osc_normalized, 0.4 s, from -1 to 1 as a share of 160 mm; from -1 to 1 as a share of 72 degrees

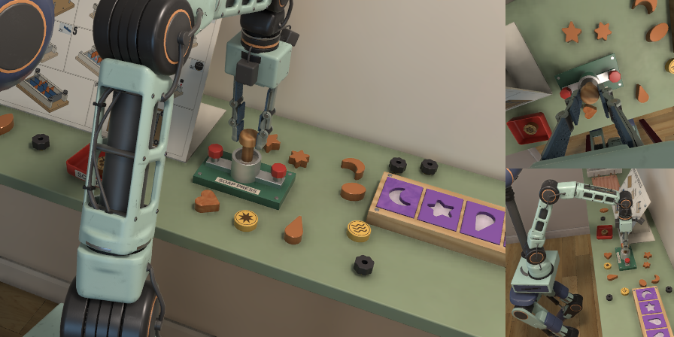R 512 85 1042, -1 0 -100, 8 -100 0, 35. Camera -412 -400 1794, 70 36 -62, 51 -85 9

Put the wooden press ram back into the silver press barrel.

[0.001, 0.001, -0.015, 0.000, 0.000, 0.000, 0.99]
